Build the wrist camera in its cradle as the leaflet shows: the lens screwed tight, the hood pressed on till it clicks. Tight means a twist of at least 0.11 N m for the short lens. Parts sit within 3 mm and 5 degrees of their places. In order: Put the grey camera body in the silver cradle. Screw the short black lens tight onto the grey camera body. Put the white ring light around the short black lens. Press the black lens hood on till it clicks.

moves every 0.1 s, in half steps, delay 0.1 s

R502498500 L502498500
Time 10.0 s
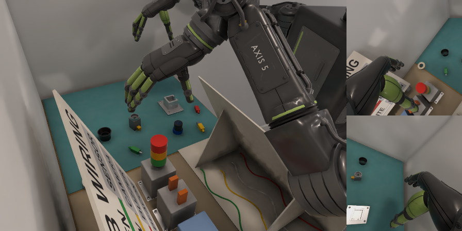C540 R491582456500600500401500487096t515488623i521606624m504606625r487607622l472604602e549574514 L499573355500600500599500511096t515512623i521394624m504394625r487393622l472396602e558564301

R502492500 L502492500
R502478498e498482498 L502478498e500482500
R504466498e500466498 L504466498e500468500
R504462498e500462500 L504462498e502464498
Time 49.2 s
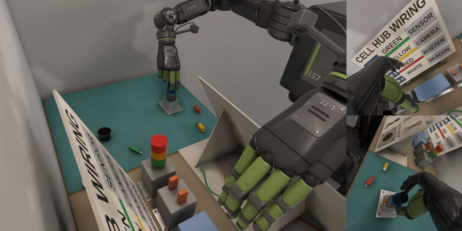C540 R508619442500600500526500403040t515519625i524574625m507574626r490539565l479538558e554559509 L534566301501600500587500549096t515512623i521394624m504394625r487393622l472396602e608557274

R502498498500402502500l500501501
R502498498502398500500e422484443
R504498498502398500500
R504498498500396500500
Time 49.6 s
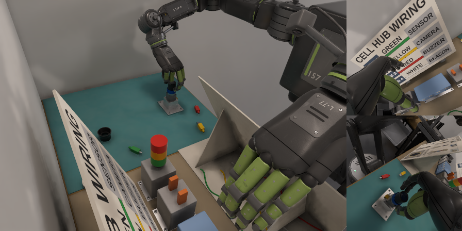C540 R507619442500600500583500444040t515519625i524574625m507574626r490540566l479539559e539557498 L533566301501600500587500549096t515512623i521394624m504394625r487393622l472396602e608556274

R504498500502396500500
R504496500502398502500
R504498500502398502500
R502498500502398502500
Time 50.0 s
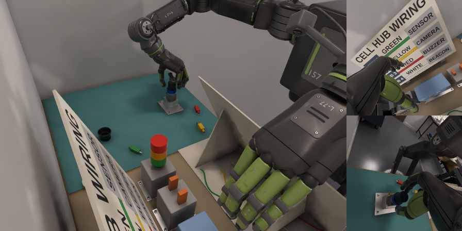C540 R508619442500600499598500518040t515519625i524574625m507574626r490540566l479539559e530556488 L533566301501600500587500549096t515512623i521394624m504394625r487393622l472396602e608556274

R502498500500398500500e478476467 Le498500498
R504498500500398500500
R504496500502398502500e491472483
R504498500502398502500
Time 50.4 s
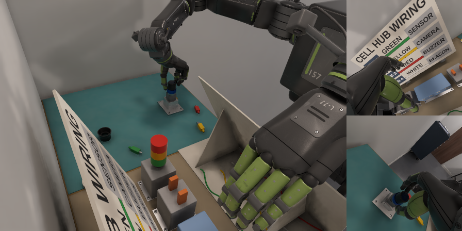C540 R508619442500600499559501581040t515519625i524574625m507574626r490540566l479539559e526552484 L533566301501600500587500549096t515512623i521394624m504394625r487393622l472396602e608557274

R502496500500398500500
R504496500500398500500
R502498500500400500500e522498531
R502498498500398500500
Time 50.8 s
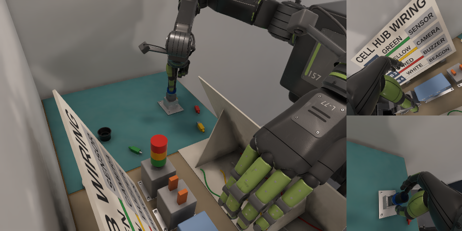C540 R508619442500600500477500597040t515519625i524574625m507574626r490540566l479539559e530551488 L533566301501600500587500549096t515512623i521394624m504394625r487393622l472396602e608557274

R504498498500398500500
R504498500500398502500
R502498500498398502500
R502498500498398502500
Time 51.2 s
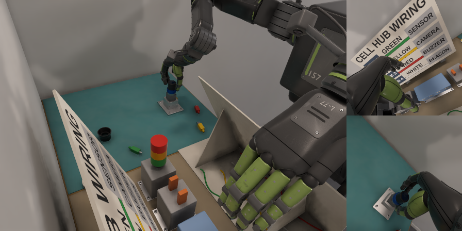C540 R508619442500600500422500562040t515519625i524574625m507574626r490540566l479539559e544556502 L533566301501600500587500549096t515512623i521394624m504394625r487393622l472396602e608557274

R504498500498398502500
R504498500498398502500
R500496500498416502500
R500496502498444502500
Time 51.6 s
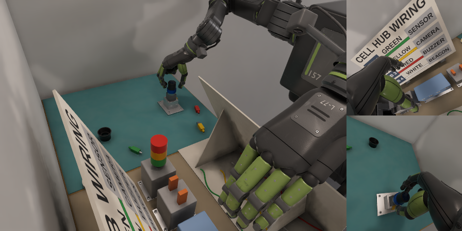C540 R508619442500600500400501493040t515519625i524574625m507574626r490540566l479539559e566564514 L534566301501600500587500549096t515512623i521394624m504394625r487393622l472396602e608557274

R500498502498470502500
hold
hold
hold
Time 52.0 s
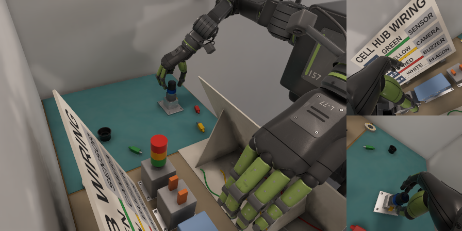C540 R508619442500600500404500473040t515519625i524574625m507574626r490540566l479539559e570564515 L533566301501600500587499549096t515512623i521394624m504394625r487393622l472396602e608557274

R504496500500500500500t500506500i500495500m500494500
hold
R502498498t500506500i500495500m500494500
Rt500505500i500495500m500494500
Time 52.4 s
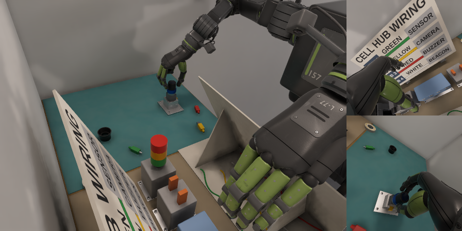C540 R508619442500600500404500473029t515525625i524569625m507568626r490540566l479539559e570564515 L533566301501600500587500549096t515512623i521394624m504394625r487393622l472396602e608557274

Rt500505500i500495500m500494500
Rt500500499i500495500m500498499
R502498500500506500500t500500499i500495500
R504500500500518500500i500495500e486504493
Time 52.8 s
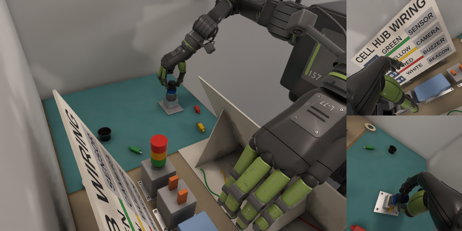C540 R507619442500600500403500475025t515525624i524564626m507566626r490540566l479539559e570564515 L533566301501600500587500549096t515512623i521394624m504394625r487393622l472396602e608557274

R504500500500538500500t500507499i499499499m499496499
R504500500502566498500t501515497i499497498m499493498r500500497l500500498
R504500500502588498500t502516497i499496499m500492498
R502498500502600500500i499494498r500500497l501500497
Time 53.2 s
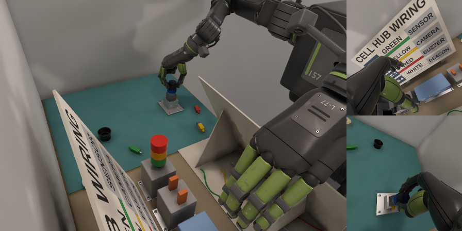C540 R508619442500600499404500528021t515528624i524563625m507566626r490540563l479539558e556561510 L533566301501600500587500549096t515512623i521394624m504394625r487393622l472396602e608557274

R502498500502604500500t501515496i499493498m500490497r500500497
R502500500502604498500t501517495i499492497m499489496l501501498
R502498500502602498500t502518495r500500497l500500498e417470421
R504498500502604498500l500500498
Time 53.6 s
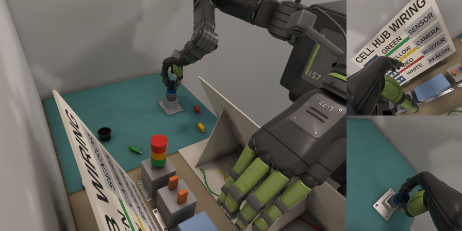C540 R507619442500600499442501582021t515528624i524562625m506565626r490540561l479540555e535554495 L533566301501600500587500549096t515512623i521394624m504394625r487393622l472396602e608557274

R504498500502604500500r500500497l500500498
R504498500500604500500
R504498500500602498500r499501498l500501498e476494465
R502498500500602498500
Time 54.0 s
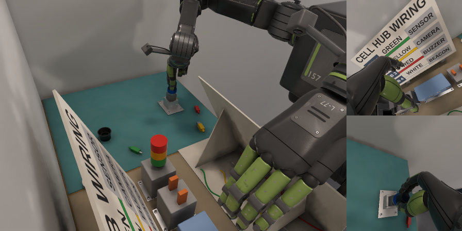C540 R508619442500600500524500597021t515528624i524562625m506565626r490541557l479540552e527552485 L533566301501600500587500549096t515512623i521394624m504394625r487393622l472396602e608557274

R502498500500602500500
R502498500500602500500r500501499l500501499
R502498500500602500500
R502498500500602500500
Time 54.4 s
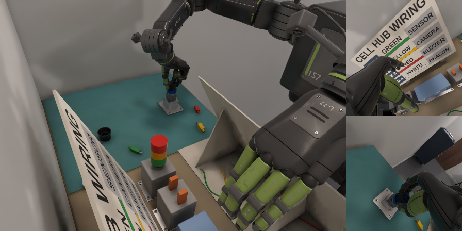C540 R508619442500600500579500561021t515528624i524562625m506565626r490542556l478542551e527554485 L533566301501600500587500549096t515512623i521394624m504394625r487393622l472396602e608557274

R502498500500602500500r500502499e522502529
R504498500498602500500
R502498500498602500500
R502498500500602500500
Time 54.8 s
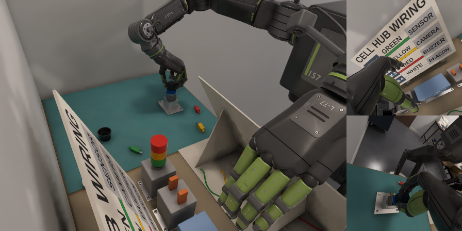C540 R507619442500600500598500479021t515528624i524562625m506565626r490543556l478542551e533555492 L533566301501600500587500549096t515512623i521394624m504394625r487393622l472396602e608557274

R502498500500602500500t502516495i498494498
R504498500500602500500t501514496i499495499m500491497
R504498500500602500500t501516495i499494498m500490496
R504498500498602500500t502518495i499493498m500489496
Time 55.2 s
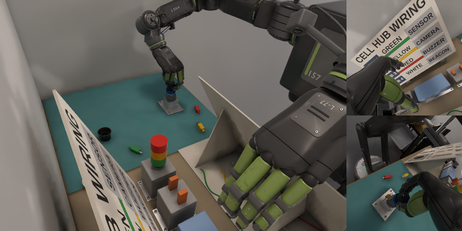C540 R508619442500600501564500423021t515528624i524562625m507565626r490543556l478542551e546558504 L533566301501600500587500549096t515512623i521394624m504394625r487393622l472396602e608557274

R502498500498596500500
R502496498498572500500e558512531
R502496498498544500500t501515496i499494498m499490496
R502496498500522500500t501513496i499495498m499491496
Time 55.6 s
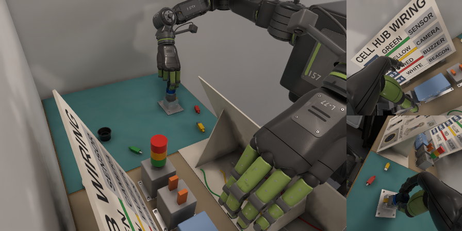C540 R508619442500600500513500401021t515528624i524562625m507565626r490543556l478542551e559560511 L534566301501600500587500549096t515512623i521394624m504394625r487393622l472396602e608557274

Rt501512497i499495499
hold
Ri499496499m499492497
Rt501509498i499497499m500494498
Rt500503500i500499500m500498500
Rt500499500i500501500m500501500
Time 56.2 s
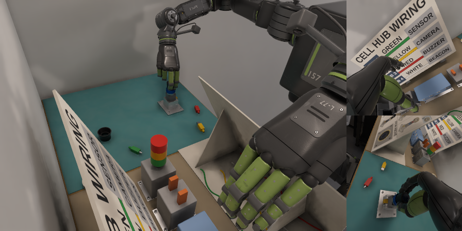C540 R508619442500600500512500401023t515526625i524563625m507566626r490543556l478542551e559560512 L533566301501600500587500549096t515512623i521394624m504394625r487393622l472396602e608557274

Rt500497500i500503500m500503500
Rt500495499i500507499m500506499
Rt500492500i500511500m500509499r500499502l500500503
Rt500495500i500508500m500506499r500498506l500499503
Rr500498504l501498506
